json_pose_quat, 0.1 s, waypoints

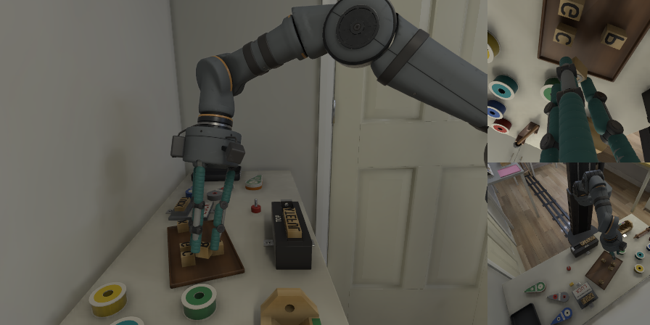R 648 -100 65, 7 31 -95, -4 -95 -31, 30. Base. Camera 459 311 320, 24 -94 -25, -97 -24 -4
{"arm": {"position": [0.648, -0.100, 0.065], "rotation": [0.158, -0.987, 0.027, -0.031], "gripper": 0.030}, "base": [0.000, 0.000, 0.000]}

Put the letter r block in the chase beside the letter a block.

{"arm": {"position": [0.637, -0.118, 0.075], "rotation": [0.152, -0.971, 0.176, -0.052], "gripper": 0.025}}
